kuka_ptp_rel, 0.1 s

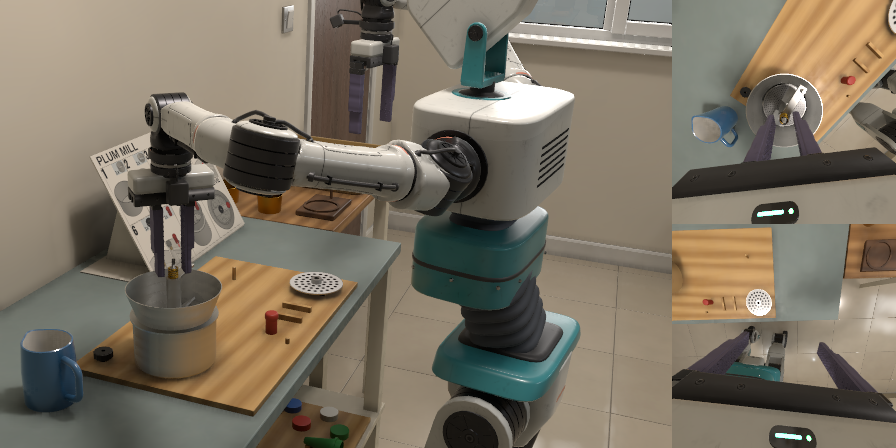R joints 134 38 -97 109 129 -98 72, 345 -140 356, 0 0 -100, 0 -100 0, 128. L joints 124 66 -121 102 -77 87 -3, 442 373 189, 1 -1 -100, -57 -82 0, 33. Torso joints 380. Base. Camera -384 1357 738, 44 -83 -34, -87 -49 5

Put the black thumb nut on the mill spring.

R: PTP_REL {A1 -0.06, A2 -0.06, A3 -0.03, A4 -0.10, A5 -0.04, A6 0.00, A7 -0.06}
L: PTP_REL {A1 0.44, A2 -1.41, A3 0.70, A4 -2.42, A5 1.08, A6 1.98, A7 0.54}
